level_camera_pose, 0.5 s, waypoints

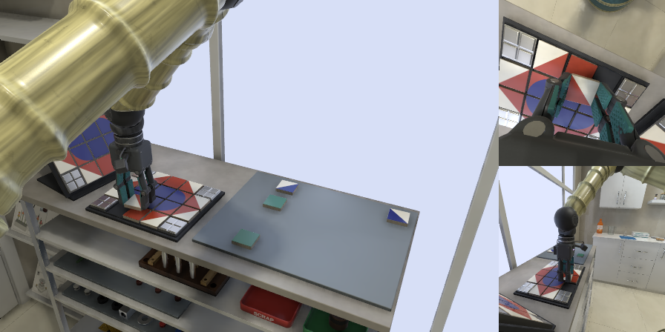R -268 584 871, -1 100 1, -94 -1 34, 48. Camera 630, 0 50 87, 100 -1 0
R433646468499600501406499534048

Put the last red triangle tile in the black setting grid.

R423644467500600500410500543042
